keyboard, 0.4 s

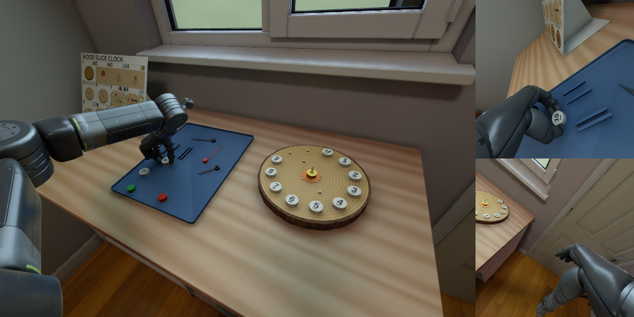R 431 103 -88, 0 100 1, 47 -1 88, 96, tips 15 -12 123, 21 106 124, 4 106 125, -13 107 122, -28 104 102. L -286 443 545, 0 100 0, 92 0 -40, 25, tips 16 -25 124, 24 -65 125, 7 -65 125, -10 -40 64, -22 -39 58. Base. Head 29 30. Camera 465, -6 65 76, 100 10 0

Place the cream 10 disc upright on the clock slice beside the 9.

L> d1 r18 e1 x16 thumb 0 -2 -1 index 1 1 0 ring 0 0 -4 little 0 0 -2
